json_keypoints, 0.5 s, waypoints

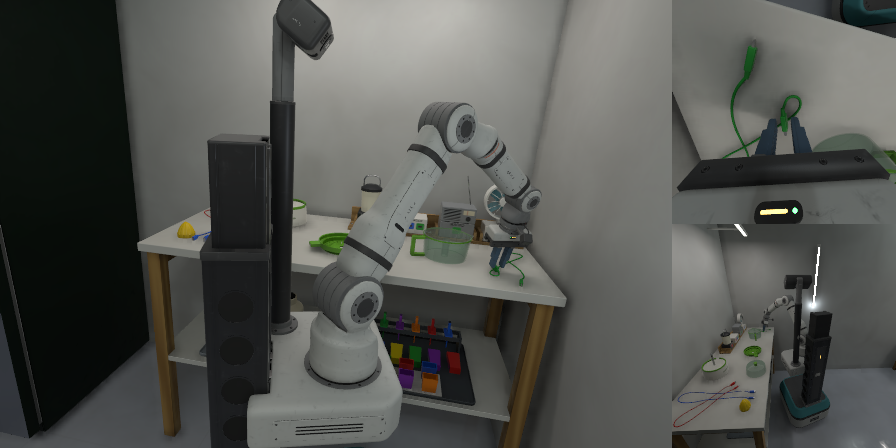R 560 299 30, 1 26 -97, -100 2 0, 19. Base. Camera -70 -689 452, 13 95 -30, 99 -12 6
{"arm": {"points": [559.1, 268.0, 146.3, 579.9, 298.4, 30.4, 540.4, 299.0, 30.2]}, "base": [0.0, 0.0, 0.000]}

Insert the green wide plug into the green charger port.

{"arm": {"points": [559.4, 271.3, 134.2, 579.0, 301.4, 18.2, 542.5, 302.4, 18.1]}, "base": [0.2, 0.0, 0.000]}
